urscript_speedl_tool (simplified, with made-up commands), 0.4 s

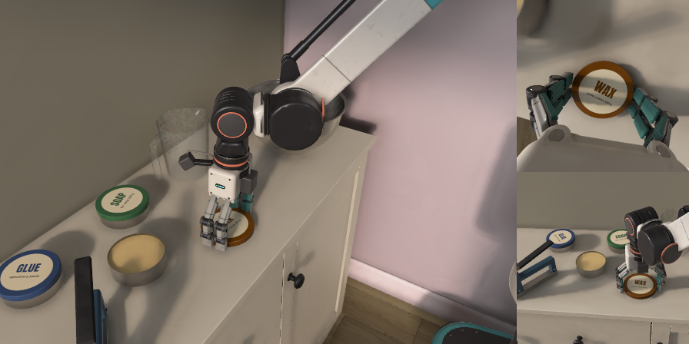R -61 603 674, -8 100 3, 38 0 93, 108. Camera 1413, 0 58 82, 100 0 0

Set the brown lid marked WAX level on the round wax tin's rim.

speedl(in_tool([0.003, -0.001, -0.023, 0.00, 0.00, 0.00]), a=5)
rq_move(47)
